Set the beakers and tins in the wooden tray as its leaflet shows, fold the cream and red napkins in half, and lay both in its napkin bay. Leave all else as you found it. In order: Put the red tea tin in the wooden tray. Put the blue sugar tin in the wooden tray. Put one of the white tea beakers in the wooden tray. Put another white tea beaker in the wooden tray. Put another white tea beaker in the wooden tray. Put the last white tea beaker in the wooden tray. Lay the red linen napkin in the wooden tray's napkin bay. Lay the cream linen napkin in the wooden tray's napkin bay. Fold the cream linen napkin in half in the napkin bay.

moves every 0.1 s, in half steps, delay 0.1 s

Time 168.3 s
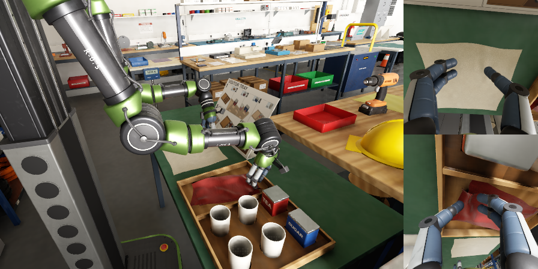C528 R541631404479598506426488433026t500478645i512521647m488521646e457557367 L502628482500600500538500407049t500534646i512467647m488467647e414562469

R448450545497482496500
R425464556499472496500i500508500
R405476566499462494500
R394482572501456494500
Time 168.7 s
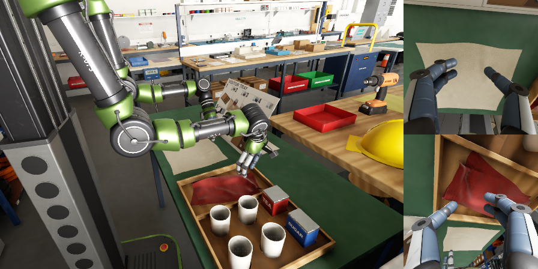C528 R532624411481598502434489426049t500466645i512532647m488532646e452559367 L502628482500600500538500407049t500534646i512467647m488467647e414562469

R390486573500452492500
R388488573500452492500
R388494573501452494500
R389498575503452493500
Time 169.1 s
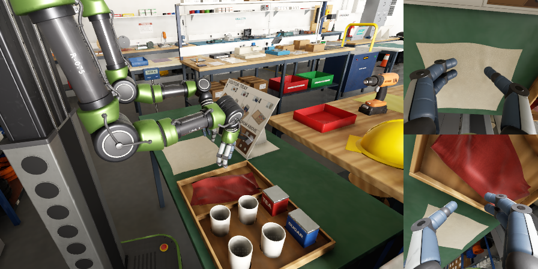C528 R513622424486599497457491410050t500466645i512533647m488533646e441561365 L502628482500600500538500407049t500534646i512467647m488467647e414562469

R388502573503452493500
R388506573505452493500
R388508573505452493500
R388512573505454495500
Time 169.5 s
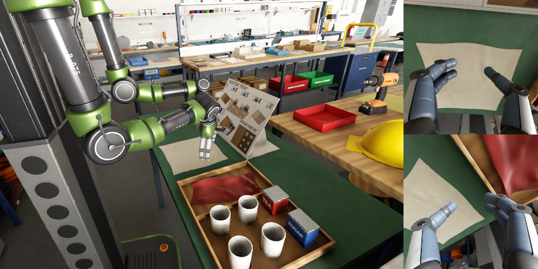C528 R494623437492600495484494401050t500466645i512533647m488533646e434562363 L502628482500600500538500407049t500534646i512467647m488467647e414562469

R388514573505454495500
R388516573505454495500
R388516573507452495500
R388514573507452495500
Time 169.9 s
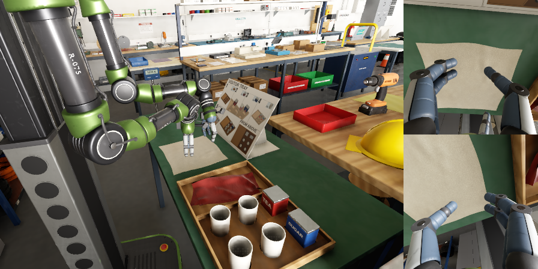C528 R475625450497600496512496401050t500466645i512533647m488533646e432562362 L502628482500600500538500407049t500534646i512467647m488467647e414562469

R397512567507456495500
R415510556505464497500
R440508538504476499500
R467504521
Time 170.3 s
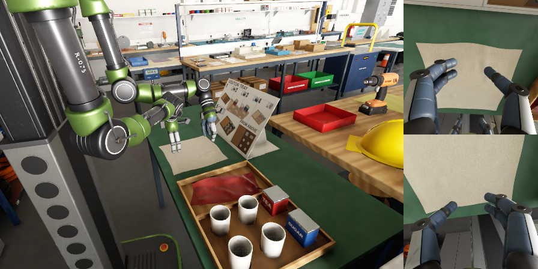C528 R459627461501600498536498407050t500466645i512533647m488533646e433562365 L502628482500600500538500407049t500534646i512467647m488467647e414562469

R485500507502494502500
R496498501
R498498498502500500500
hold
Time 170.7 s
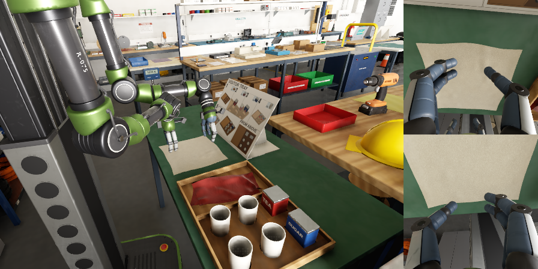C528 R456628463501600499540499408050t500466645i512533647m488533646e433561367 L502628482500600500538500407049t500534646i512467647m488467647e414562469

R500500498
hold
R500510498 L500508500500500502500
R500528498 L502528502
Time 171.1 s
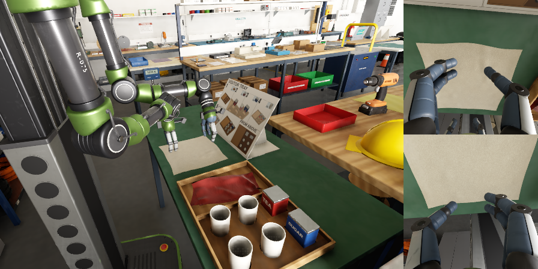C528 R456628463501600500540499408050t500466645i512533647m488533646e433561367 L502628482500600500538500407049t500534646i512467647m488467647e414562469

R500548498 L507550503502498502500
R502562498498500502500 L509564506
R500560498 L509560506
R500548498 L505546503500498500500
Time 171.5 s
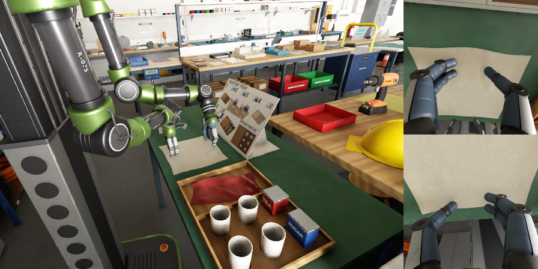C528 R457636463501600499540499408050t500466645i512533647m488533646e433561368 L503636483499600501539501408049t500534646i512467647m488467647e417561470

R498530498 L500528502
R498514498 L498514498
Lt500501500
hold
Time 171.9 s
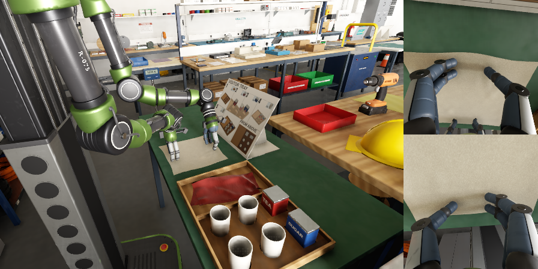C528 R457641463500600499539499408050t500466645i512533646m488533646e434561370 L504640483499600501539501408049t500533645i512467647m488467647e419561471

hold
Rt500507500i500493500m500493500 Lt500493500i500507500m500508500
R497508496t500511500i500488500m500488500 Lt500488500i500512500m500512500
Lt500491500m500512500
Rt500501500i500499500m500496500 Lt500495499i500503499m500503499
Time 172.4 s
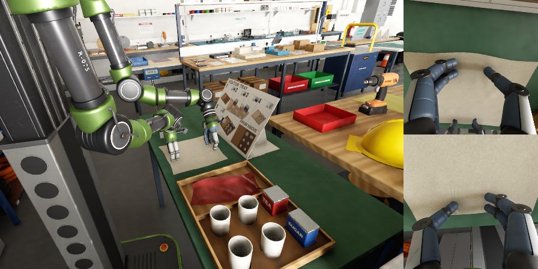C528 R457640463500600499539499408045t500469645i512532647m488531647e434561370 L504640483500600501539501408044t500532646i512470647m488472647e419561471

Rt500509498i500490498m500492498 Lt500483495i500510497m500509497
R496510501500500500500t500519494i500482496m500485496 Lt500474491i500516495m500516495
R496508501t500525490i500477494m500479494 Lt500473490i500518494m500518494
Rt500520492i500477494m500483495 Lt500482493i500516495m500514495
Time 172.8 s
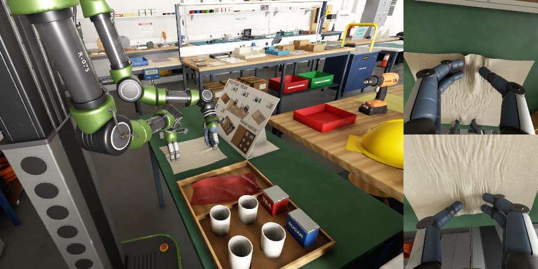C528 R457641463501600499539499408028t500480644i512529646m488523645e434561370 L504641483499600501539501408018t500517642i512480644m488484644e419561471

Rt500512495i500480494m500488496 L498500500502500500500t500493499i500509498m500507498
Rt500503501i500491499m500495500 Lt500502504i500501502m500501502
Rt500497504i500499502m500500502 Lt500505505i500498503m500498503
Rt500494505i500503503m500502503 Lt500506504
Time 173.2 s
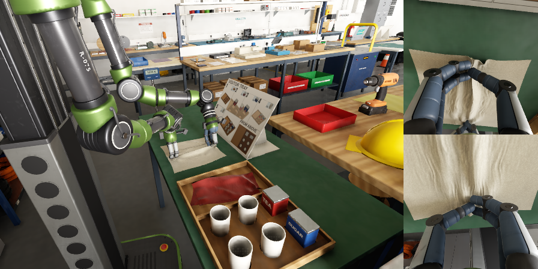C528 R457642463501600499539499408000t500498637i512507641m488508641e434561370 L504641484499600501539502408000t500504638i512492642m488493642e419561471

Rt500494505i500503503 Lt500505503i500498502m500498502
R499502496t500483506i500514504m500515505 Lt500504503i500497502m500497502
Rt500485504i500516504m500518505 Lt500505502i500496502m500496502
R499504494t500484504i500517504m500518504 Lt500505502m500496502
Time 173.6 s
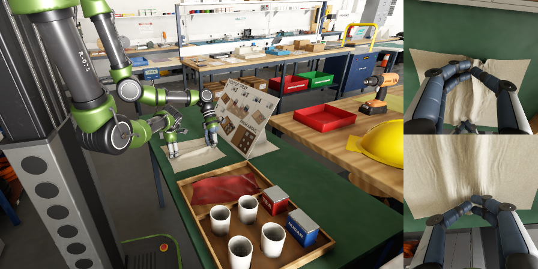C528 R457641463501600499539499408000t500492642i512509644m488509644e434561370 L504641483499600502539502408000t500508642i512491644m488493644e419561471

R500500498t500486503i500514503m500516503 L500500498i500497502
Rt500487503i500512503m500514503 Lt500504502
Rt500489502m500511502
Rm500508502 L498500500
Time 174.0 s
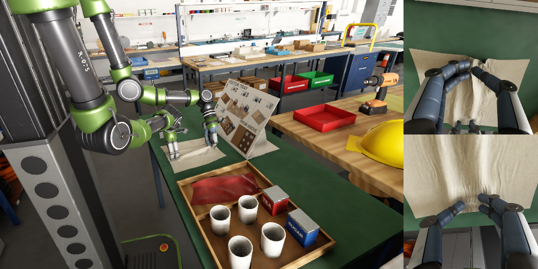C528 R457640463501600499539499408027t500479645i512522647m488523647e434561370 L504641483499600502539502408003t500511643i512490645m488491645e419561471

Ri500505501m500505501
Rt500497501i500504501
Rt500492501i500509500m500508501 Lt500501501m500499501
R498496498t500483500i500517499m500517500 Lt500494498i500504499m500505499
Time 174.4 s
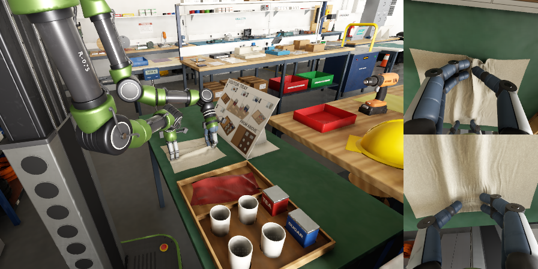C528 R457640463501600499539499408033t500475646i512524647m488525647e434561370 L504641483499600502539502408004t500511644i512489645m488490645e419561471

R498488498t500481500i500518499m500518500 L498504498t500486494i500510496m500511496
R498480498t500483499i500509499m500515499 Lt500480489i500516493m500517492
R498478498t500495499i500497500m500500499 Lt500483491i500515493m500515493
R498484498t500506500i500493500m500493500
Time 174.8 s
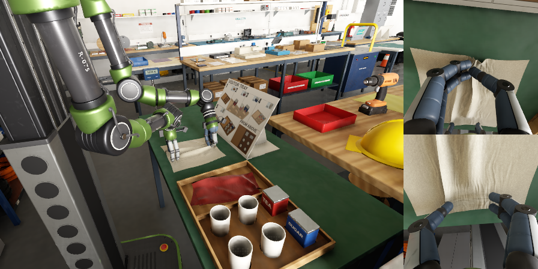C528 R457638463500600499539499408067t500457645i512540647m488542647e434561369 L504641484499600502539502408000t500504641i512493644m488494644e419561471

Rt500509500m500491500
hold
Rt500504500
Ri500499500
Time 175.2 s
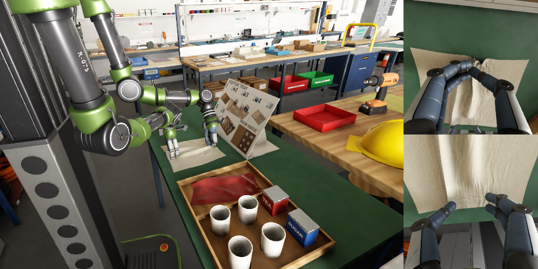C528 R456637463501600499539499408052t500465645i512534647m488534647e434561369 L504641484499600502539502408000t500504641i512493644m488494644e419561471

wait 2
R500490498 L497484496
R500482498 L495468497
R500480498 L493454495
R498484498 L491450496
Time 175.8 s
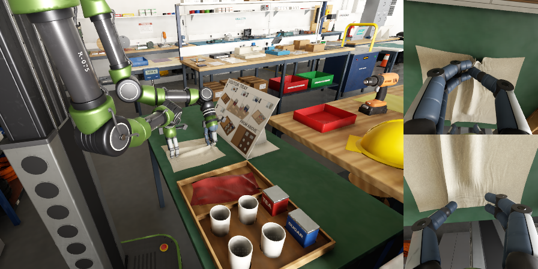C528 R457635463501600499539499408050t500466645i512533647m488533647e433561368 L504638483499600502539502408000t500504641i512493644m488495644e418561471

R498488498 L491450496
R498488498 L491456496
L493468497
hold
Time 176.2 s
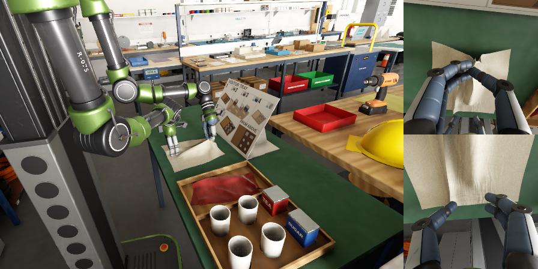C528 R457633463501600499539499408050t500466645i512533647m488533647e433561368 L502630483500600502539502408000t500504641i512493644m488495644e415561470

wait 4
L500498498
L501500496
hold
hold
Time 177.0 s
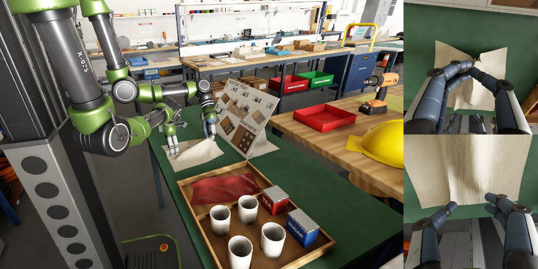C528 R457633463501600499539499408050t500466645i512533647m488533647e433561368 L502629483499600502539502408000t500504641i512493644m488495644e415562470

hold
hold
hold
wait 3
R489506514
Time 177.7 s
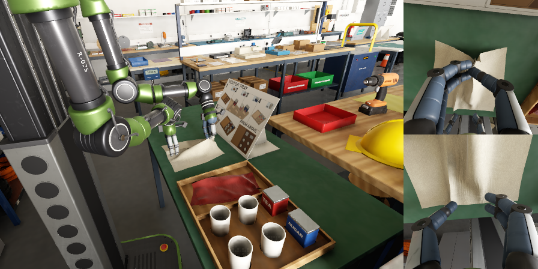C528 R457633463501600499539499408050t500466645i512533647m488533647e433561368 L502629483499600502539502408000t500504641i512493644m488495644e415562470

R481516528
R478528533498500498500
R483536526 L498498500
R488536513
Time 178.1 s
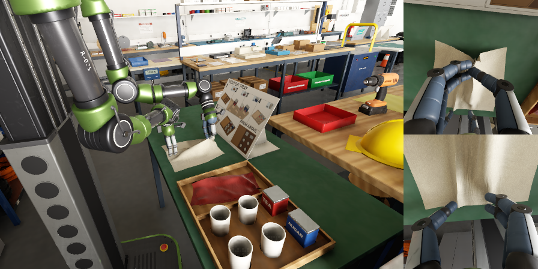C528 R454636467501600498539498408050t500466645i512533647m488533647e434561371 L502629482499600502539502408000t500504641i512493644m488495644e415562470

R495528505
hold
hold
hold
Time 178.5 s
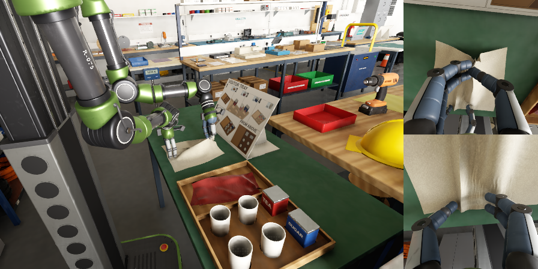C528 R453640469501600498539498408050t500467645i512533647m488533647e435560374 L502629483499600502539502408000t500504641i512493644m488495644e415561470

hold
R498502500t500495500i500504500m500504500
R496502503t500490500i500507500m500507500
Rt500489500
R495502505t500489501i500504500
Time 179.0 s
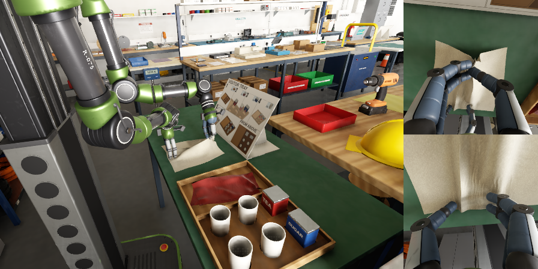C528 R453640469501600498539498408057t500464645i512538647m488537647e435560375 L502629483499600502539502408000t500504641i512493644m488495644e415561470

R495502505t500490501
R495502507
Rt500492500
R496500503
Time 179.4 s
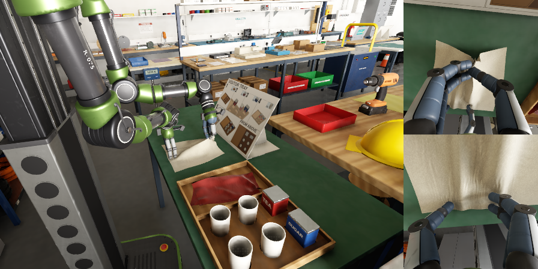C528 R453640470501600498539498408064t500459645i512540647m488540647e435560375 L502629482499600502539502408000t500504641i512493644m488495644e415561470

R498492500t500493500
R498482498t500501501i500496500m500496500
R503468495500500500500t500510500i500495500m500495500
R508462488t500512500i500495500m500495500
